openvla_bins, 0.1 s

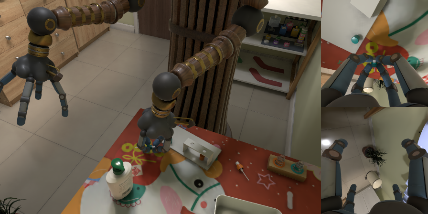R -437 -2 818, -29 91 30, -93 -19 -31, 195, tips 0 -110 179, 110 0 179, 0 109 179, -110 0 179. L -31 141 885, -17 71 68, 66 60 -45, 21, tips 0 19 178, 18 0 178, 1 -22 179, -21 1 179. Base. Camera 762, 0 -72 -69

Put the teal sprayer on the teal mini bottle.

128 128 128 128 128 128 255 128 128 128 128 128 128 128 128 128 128 128 128 128 128 128 128 128 128 8 128 128 128 128 128 128 128 128 128 128 128 128 128 128 128
